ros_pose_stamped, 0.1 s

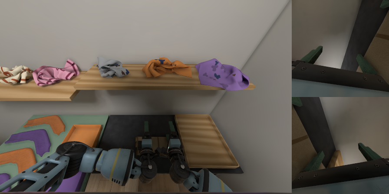R 465 -140 82, 99 0 -15, 15 -1 99, 109. L 466 -2 82, 99 2 -14, -14 1 -99, 109. Base. Head 0 42. Camera 165 0 621, 74 0 -67, 0 -100 0
right_pose: {position: {x: 0.4653, y: -0.1396, z: 0.0818}, orientation: {x: 0.539, y: 0.535, z: 0.463, w: 0.458}}
right_gripper: {position: 0.1092}
left_pose: {position: {x: 0.4664, y: -0.0022, z: 0.0822}, orientation: {x: -0.535, y: 0.531, z: -0.459, w: 0.471}}
left_gripper: {position: 0.1088}
base: {forward: 0.0000, left: 0.0000, turn_left: 0.000}
head: {pan: 0.001, tilt: 0.733}

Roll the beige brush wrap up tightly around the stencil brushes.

right_pose: {position: {x: 0.4713, y: -0.1396, z: 0.0808}, orientation: {x: 0.540, y: 0.536, z: 0.461, w: 0.457}}
right_gripper: {position: 0.1100}
left_pose: {position: {x: 0.4714, y: -0.0021, z: 0.0812}, orientation: {x: -0.535, y: 0.533, z: -0.457, w: 0.469}}
left_gripper: {position: 0.1096}
